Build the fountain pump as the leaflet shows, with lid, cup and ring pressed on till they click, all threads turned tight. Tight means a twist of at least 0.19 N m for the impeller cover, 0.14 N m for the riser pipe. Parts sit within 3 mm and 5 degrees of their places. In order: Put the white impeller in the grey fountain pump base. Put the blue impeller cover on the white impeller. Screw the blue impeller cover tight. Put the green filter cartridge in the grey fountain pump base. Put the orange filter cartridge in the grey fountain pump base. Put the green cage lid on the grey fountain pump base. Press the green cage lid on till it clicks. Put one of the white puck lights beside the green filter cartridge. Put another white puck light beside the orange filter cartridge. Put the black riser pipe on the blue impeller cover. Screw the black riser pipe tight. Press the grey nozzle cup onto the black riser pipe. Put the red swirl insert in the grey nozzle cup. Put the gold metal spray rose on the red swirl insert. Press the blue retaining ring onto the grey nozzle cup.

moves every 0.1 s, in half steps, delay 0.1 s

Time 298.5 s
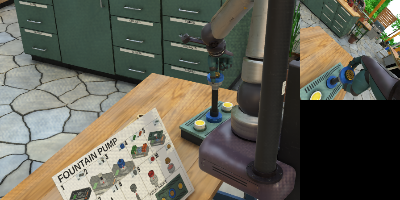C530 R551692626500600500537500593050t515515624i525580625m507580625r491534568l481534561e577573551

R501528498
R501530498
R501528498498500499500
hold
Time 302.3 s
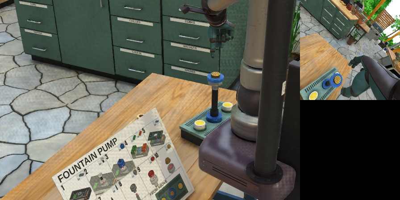C530 R551665625500600500537500593073t515503624i524591625m507591625r490540566l479539560e568569526

hold
hold
hold
hold
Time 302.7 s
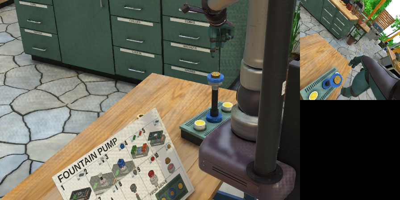C530 R551665625500600500537500593073t515503624i524591625m507591625r490540566l479539560e567569525

hold
hold
hold
hold
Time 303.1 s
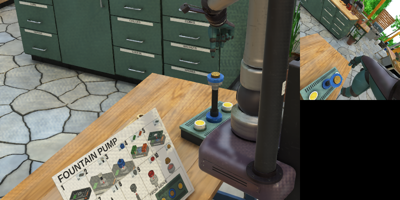C530 R551665625500600500537500593073t515503624i524591625m507591625r490540566l479539560e567569525

done
